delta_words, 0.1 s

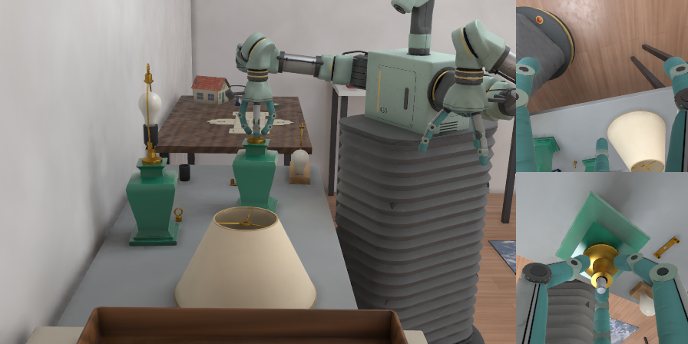R 0 456 1845, -1 100 1, 2 -1 100, 33, tips 0 -24 147, 21 12 147, -21 12 146. L 457 384 1399, 0 100 0, 29 0 -96, 142, tips 0 82 147, 71 -41 147, -71 -41 147. Base. Camera 1421, 0 30 95, 100 -1 0

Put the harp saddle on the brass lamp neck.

R right 1 up 7 close 1t500500500i500500500m500500500 L right 0 B500500500
